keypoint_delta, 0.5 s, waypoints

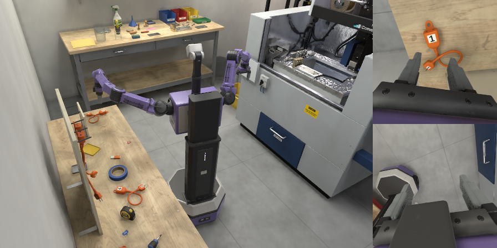R 501 1070 2134, 0 100 0, 95 0 32, 94. L -648 1109 1824, -10 99 -8, 22 -5 -97, 52. Base. Camera 1240, 1 59 81, 100 -2 0

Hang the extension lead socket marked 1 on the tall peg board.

R500501501 L490501498560506537504498511 B500500501
